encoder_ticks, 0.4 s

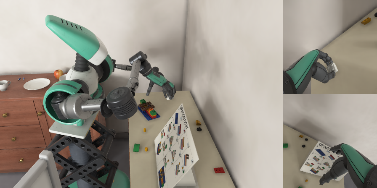R joints 114 21 -83 114 -108 97 -90, 428 41 1073, 0 -1 -100, 100 0 0, 96, tips 15 -12 123, 21 106 124, 4 106 125, -13 107 122, -28 104 102. L joints -15 65 15 99 53 -49 22, 463 516 787, 0 0 -100, -97 -25 0, 26, tips 15 -26 124, 24 -66 126, 7 -66 126, -10 -43 56, -22 -42 51. Torso joints 228. Base. Camera 514 -1032 1700, -14 85 -50, 99 15 -2
3349,2291,1106,3344,819,3156,1024,96,15,-12,123,21,106,124,4,106,125,-13,107,122,-28,104,102,1881,2790,2214,3175,2649,1488,2296,26,15,-26,124,24,-66,126,7,-66,126,-10,-43,56,-22,-42,51,228,0,0,2048

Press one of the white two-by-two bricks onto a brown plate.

3349,2291,1107,3345,819,3156,1026,96,15,-12,123,21,106,124,4,106,125,-13,107,122,-28,104,102,1880,2790,2216,3176,2648,1488,2296,11,18,-55,114,22,-50,120,5,-50,119,-11,-43,56,-21,-41,52,228,20,-20,2144
